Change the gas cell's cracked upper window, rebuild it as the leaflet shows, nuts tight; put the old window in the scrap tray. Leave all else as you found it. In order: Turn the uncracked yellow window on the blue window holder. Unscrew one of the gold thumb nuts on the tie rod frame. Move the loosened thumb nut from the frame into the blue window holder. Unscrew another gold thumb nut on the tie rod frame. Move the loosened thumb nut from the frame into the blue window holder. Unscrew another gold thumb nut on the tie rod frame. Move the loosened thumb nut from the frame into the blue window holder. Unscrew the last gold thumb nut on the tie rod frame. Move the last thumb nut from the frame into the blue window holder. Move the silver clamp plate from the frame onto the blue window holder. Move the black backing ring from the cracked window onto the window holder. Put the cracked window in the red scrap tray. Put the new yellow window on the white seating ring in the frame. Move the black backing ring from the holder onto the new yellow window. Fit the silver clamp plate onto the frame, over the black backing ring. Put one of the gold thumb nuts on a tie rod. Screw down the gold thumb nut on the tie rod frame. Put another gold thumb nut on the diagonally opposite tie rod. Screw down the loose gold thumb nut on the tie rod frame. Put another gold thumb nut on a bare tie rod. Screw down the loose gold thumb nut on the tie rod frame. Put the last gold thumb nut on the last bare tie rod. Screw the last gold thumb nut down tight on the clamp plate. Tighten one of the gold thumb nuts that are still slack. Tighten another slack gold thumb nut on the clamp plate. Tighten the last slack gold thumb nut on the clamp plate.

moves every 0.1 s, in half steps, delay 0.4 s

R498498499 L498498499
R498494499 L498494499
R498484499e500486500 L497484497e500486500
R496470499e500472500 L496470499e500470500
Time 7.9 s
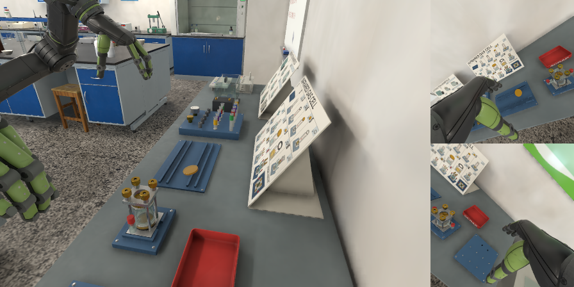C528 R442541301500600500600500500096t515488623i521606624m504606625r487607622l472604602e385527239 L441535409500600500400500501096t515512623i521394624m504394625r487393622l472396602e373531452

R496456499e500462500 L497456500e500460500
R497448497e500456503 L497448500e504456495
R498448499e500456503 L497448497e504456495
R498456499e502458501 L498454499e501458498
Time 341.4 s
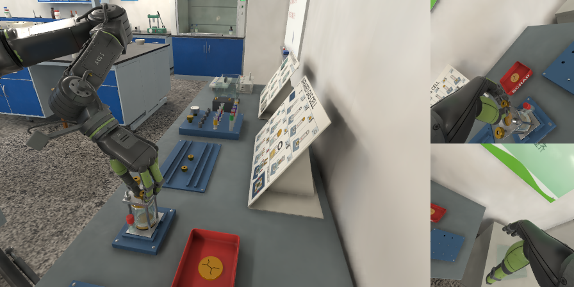C528 R428508259500600500591500458096t515488623i521606624m504606625r487607622l472604602e350494227 L465581350513599506414508551010t516466624i524440626m506441625r491459558l479459552e427510433

L502498504497546500500e495506509
L500498503498546499500e499528510
L500498503500548500500e506540502
L500498503500554500500e508548499
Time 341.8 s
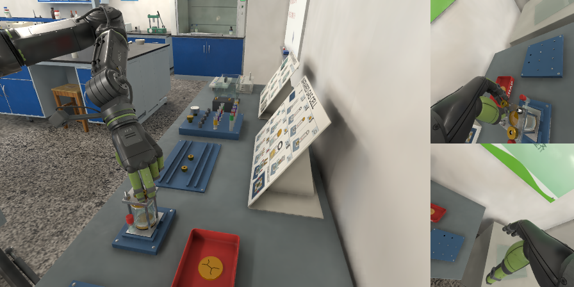C528 R428508259500600500591500458096t515488623i521606624m504606625r487607622l472604602e351494227 L465581350513599499451507587010t515466624i524440625m506441625r490458557l478458551e423509439

L500498503500560500500
L499498502500562500500
L500498500500572500500
L500498500500588500500
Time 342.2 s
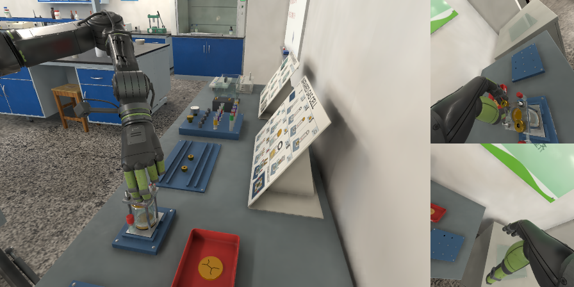C528 R428508259500600500591500458096t515488623i521606624m504606625r487607622l472604602e350494227 L465581350512599494484508598010t515465624i524440626m506440625r490458556l478458551e423516440

L500498500500604500500
L501498498498612499500e552512391
L500498497500616500500
L498498499501618498500e537500365
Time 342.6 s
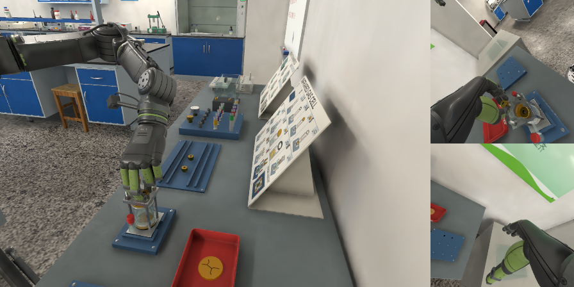C528 R428508259500600500591500458096t515488623i521606624m504606625r487607622l472604602e350494227 L466581350507599489535508593010t515465624i524440626m506440625r490458556l478458551e430522432

L498498499501612498500
L498496499501592498500
L497496500503568500500t500490497i499507498m500505498
L497496500503538497500t500498500i500502500m500501500
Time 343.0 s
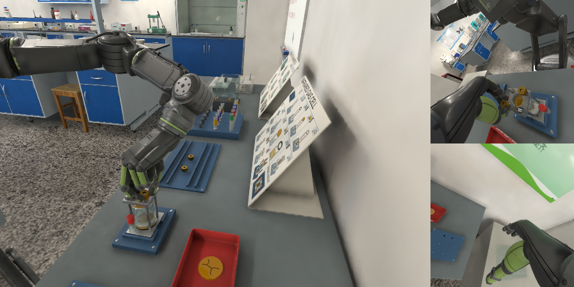C528 R428508259500600500591500458096t515488623i521606624m504606625r487607622l472604602e350494227 L466581349495599486593510536010t515466624i524440626m506440625r490458556l478458551e440524407

L499498502503514497500t500501500i500498500m500498500
L497498503t499503500i500496500m500496500
Lt499505500i500493500m500493500r500500501l500500501
Lt499506499r500501502l501502503
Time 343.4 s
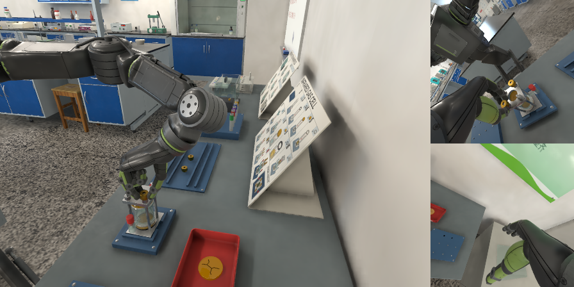C528 R428508259500600500591500458096t515488623i521606624m504606625r487607622l472604602e350494227 L466581349488599490597510476011t515466624i524440626m506441625r490458556l478458551e442524393

Li500497499m500497500r500502506l500501503
Lt500502500i500500499r500501504l500502505
L499492502m500499500e500494494
L497474503r500500502l500500503e498484499
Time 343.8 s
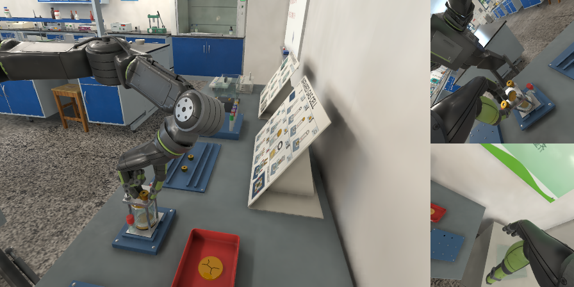C528 R428508259500600500591500458096t515488623i521606624m504606625r487607622l472604602e350494227 L466581349488599491596509473021t515471625i524434626m506435625r490458557l478458552e442524393

L498458517500492500500l501500502e500480516
L504456551500474500500r500500502e494482559
L509460584500450500500r500500502e489484596
L512476611500422500500r500500502l500500501e474494631
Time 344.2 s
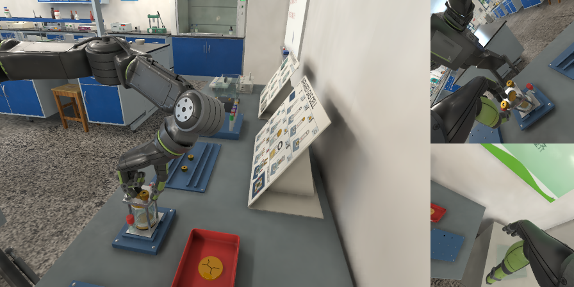C528 R428508259500600500591500458096t515488623i521606624m504606625r487607622l472604602e350494227 L466580349488599492596509473026t514474624i524433625m506433625r490459561l478461556e442523393

L515494624500402500500r500500502e451504651
L515504627500392500500e436510651
L513516622499388502500e415516644
L515530614498384499500e403518630
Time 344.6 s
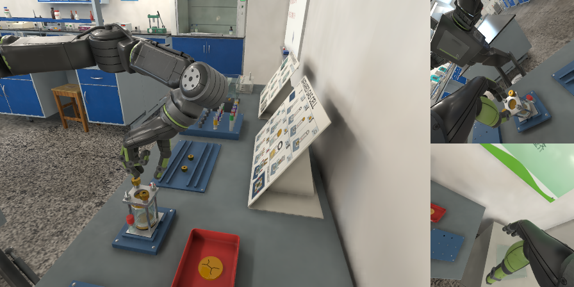C528 R428508258500600500591500458096t515488623i521606624m504606625r487607622l472604602e350494226 L467571362492599489600509500026t515474624i524433625m506432625r490459564l479461558e438519413

L515550605500384500500e399524611
L515568590500386500500
L514582578500390500500
L512588563501398498500
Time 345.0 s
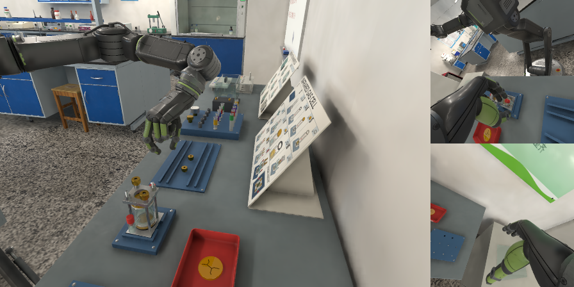C528 R428508259500600500591500458096t515488623i521606624m504606625r487607622l472604602e350494227 L471574389502599486567509574026t515474624i524433625m506432625r490459566l478460559e420522445

L509582545501414498500
L503566524500440497500
L499546510500466497500
L499522502501486498500
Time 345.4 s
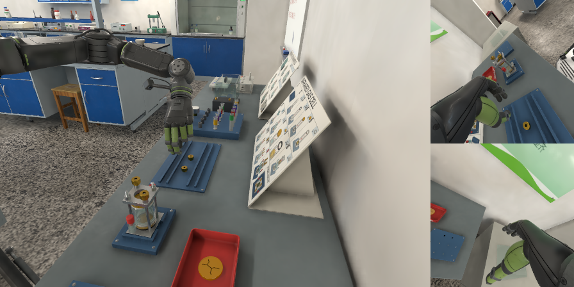C528 R428508259500600500591500458096t515488623i521606624m504606625r487607622l472604602e350494226 L475590409511599492488509599026t515474624i524433625m506432625r490459566l478460559e400526460

hold
hold
hold
hold
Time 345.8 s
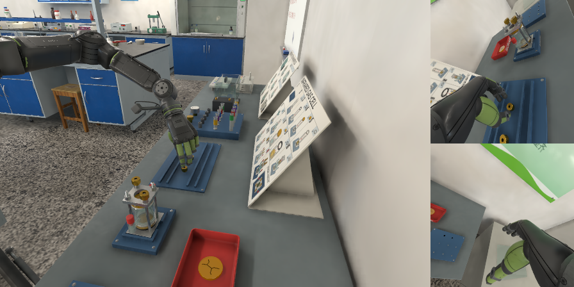C528 R428508259500600500591500458096t515488623i521606624m504606625r487607622l472604602e350494226 L476603414513599497450509586026t515474624i524433625m506432625r490459566l478460559e396527462

hold
L498496496
hold
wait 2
L497508500
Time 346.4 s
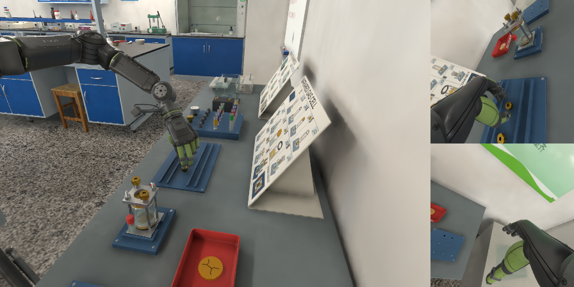C528 R428508259500600500591500458096t515488623i521606624m504606625r487607622l472604602e351494227 L476604414513599498450509586026t515474624i524433625m506432625r490459566l478460559e396527462

L497518500
L497518500
L497514500t500494500i500504500m500504500
L497508500
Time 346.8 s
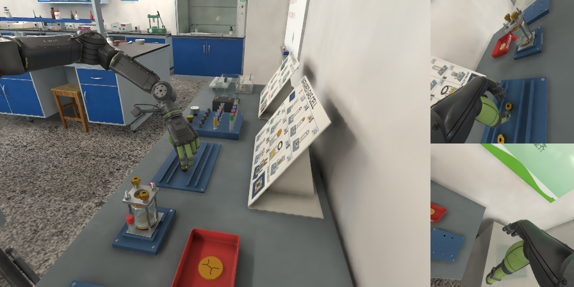C528 R428508259500600500591500458096t515488623i521606624m504606625r487607622l472604602e350494227 L476604414513599498450509586026t515474624i524433625m506432625r490459566l478460559e397527462

L497502497i500504500m500504500
Lt500495500i500504500m500504500
Lt500495500i500504500m500504500
Lt500495500i500504500m500504500
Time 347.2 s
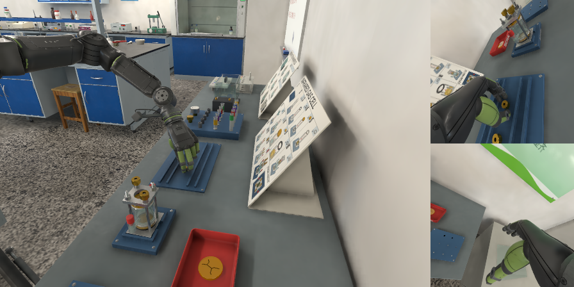C528 R428508259500600500591500458096t515488623i521606624m504606625r487607622l472604602e351494227 L476608414513599498451509586019t515470625i524436625m506435625r490459566l478460559e398527461

Lt501497499i499501500m500501500
Lt501490497i499503499m500504498r500500499l501500499
L497490500500498500500t502484494i499506498m500506497r500500497l501500497
L497482500500494500500t502482494i499508497m500508496
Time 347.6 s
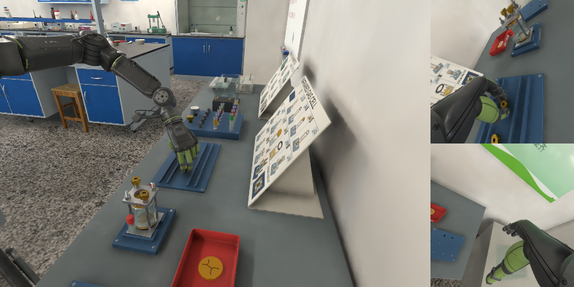C528 R428508259500600500591500458096t515488623i521606624m504606625r487607622l472604602e350494226 L476608414513599498451509586013t515467625i524439625m506438625r490459566l478460559e398527461

L495470496500480500500i498510497m500509497r500500497
L494460492500464500500r500500497l500500498
L495454488500458500500i498509497l500500498
L495456485500458500500r500500497l500499498e481500507
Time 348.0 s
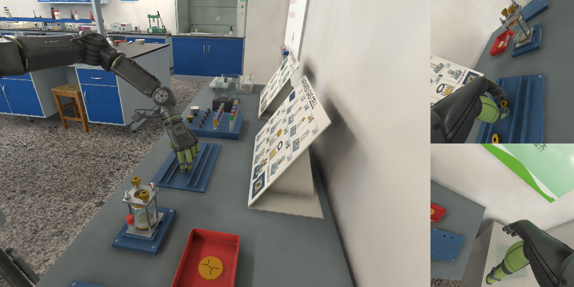C528 R428508259500600500591500458096t515488623i521606624m504606625r487607622l472604602e350494226 L476607414513599498449508585011t515464624i524439626m506439625r490459563l479460557e397527461

L494462482500458500500e486502504
L494462482500458500500t501483494r500499497l500499498e490502502
L496460483500458500500
L494458479500452500500
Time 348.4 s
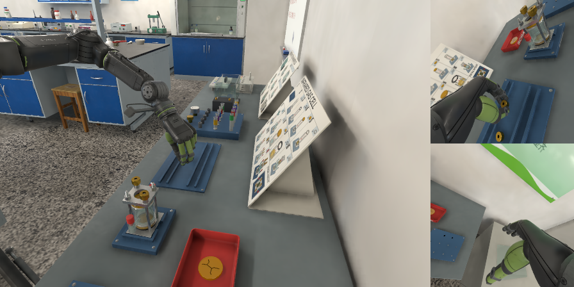C528 R428508259500600500591500458096t515488623i521606624m504606625r487607622l472604602e350494227 L475598412513599502427508568010t515465624i524440625m506439626r490460560l479460554e392526464

L490448465501442498500m500508496r499499498l500499498
L490440457501432498500
L488436453500424500500
L486440440500418500500e607486434
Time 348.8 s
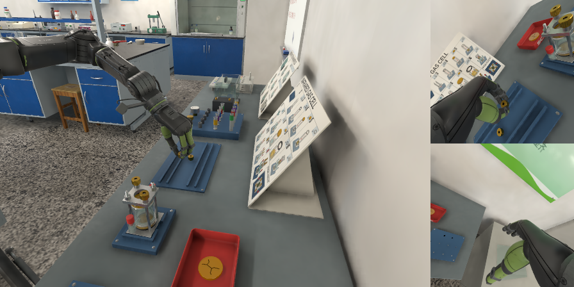C528 R428508259500600500591500458096t515488623i521606624m504606625r487607622l472604602e351494227 L474591408511599506409508540010t515465624i524440625m506439626r490459557l478459553e391526464

Re498494499 L485442426500412500500e629474403
Re503504500 L486452419502410501500e631472376
L484468417503414503500e616480360
L484478412502416504500e593458356
